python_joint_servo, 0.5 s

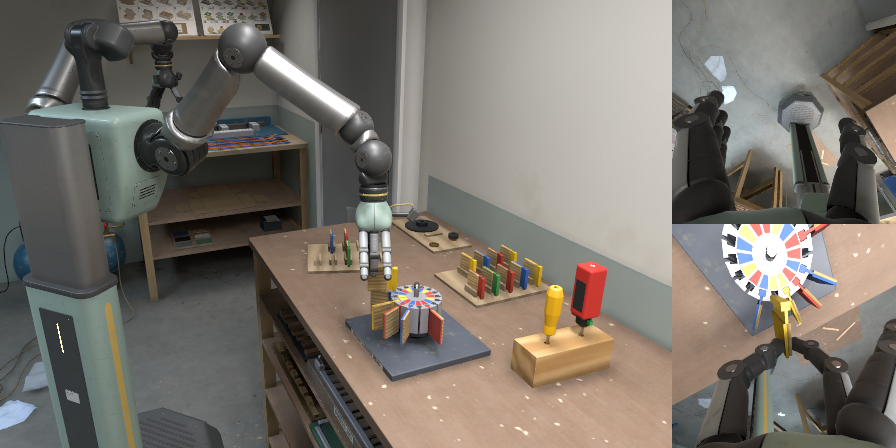R joints 16 141 -85 95 -36 37 -133, 21 -766 179, -14 -7 -99, -91 -38 16, 2, tips 0 -8 143, 23 104 128, 0 12 147, -23 104 128. L joints 141 12 -144 64 -84 60 -150, 606 239 375, 0 0 -100, 0 -100 0, 126, tips 0 76 145, 23 -74 147, 0 -74 147, -23 -74 147. Torso joints 730. Base. Camera -987 -1121 678, 86 38 -35, 40 -92 -1
right.servo_j([0.279, 2.458, -1.477, 1.666, -0.622, 0.646, -2.320])
right.gripper.move(0.002)
right.move_thumb(0.000, -0.008, 0.143)
right.move_index(0.023, 0.104, 0.128)
right.move_middle(0.000, 0.012, 0.147)
right.move_ring(-0.023, 0.104, 0.128)
left.servo_j([2.456, 0.203, -2.521, 1.121, -1.464, 1.050, -2.610])
left.gripper.move(0.126)
left.move_thumb(0.000, 0.076, 0.145)
left.move_index(0.023, -0.074, 0.147)
left.move_middle(0.000, -0.074, 0.147)
left.move_ring(-0.023, -0.074, 0.147)
torso.move(0.730)
base.move(0.000, 0.000, 0.000)

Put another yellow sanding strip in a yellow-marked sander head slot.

right.servo_j([0.183, 2.447, -1.405, 1.713, -0.673, 0.547, -2.271])
right.gripper.move(0.000)
right.move_thumb(0.000, 0.004, 0.137)
right.move_index(0.023, 0.103, 0.128)
right.move_middle(0.000, -0.004, 0.140)
right.move_ring(-0.023, 0.103, 0.128)
left.servo_j([2.457, 0.205, -2.519, 1.124, -1.464, 1.048, -2.608])
